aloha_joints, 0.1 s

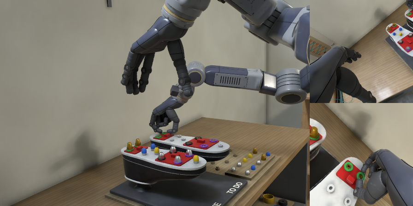R joints 15 63 -59 59 37 -64 23, 677 -85 147, 0 0 -100, 98 20 0, 9, tips 18 30 107, 18 62 108, 6 44 67, -10 41 59, -21 40 54. L joints -44 102 57 123 -81 -104 -77, 393 266 380, 0 0 -100, -100 0 0, 96, tips 15 12 123, 21 -106 124, 4 -106 125, -13 -107 122, -28 -104 102. Torso joints 675. Base. Camera 2 747 482, 64 -74 -20, -77 -64 -6
[-0.761, 1.788, 1.000, 2.142, -1.419, -1.812, -1.338, 1.00, 0.015, 0.012, 0.123, 0.021, -0.106, 0.124, 0.004, -0.106, 0.125, -0.013, -0.107, 0.122, -0.028, -0.104, 0.102, 0.268, 1.091, -1.035, 1.030, 0.640, -1.121, 0.410, 0.09, 0.018, 0.030, 0.107, 0.018, 0.062, 0.108, 0.006, 0.044, 0.067, -0.010, 0.041, 0.059, -0.021, 0.040, 0.054, 0.675, 0.000, 0.000, 0.000]

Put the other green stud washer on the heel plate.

[-0.761, 1.788, 1.000, 2.142, -1.419, -1.812, -1.338, 1.00, 0.015, 0.012, 0.123, 0.021, -0.106, 0.124, 0.004, -0.106, 0.125, -0.013, -0.107, 0.122, -0.028, -0.104, 0.102, 0.268, 1.091, -1.035, 1.030, 0.640, -1.121, 0.410, 0.00, 0.018, 0.032, 0.105, 0.019, 0.058, 0.106, 0.006, 0.044, 0.066, -0.010, 0.041, 0.059, -0.021, 0.040, 0.054, 0.675, 0.000, 0.000, 0.000]
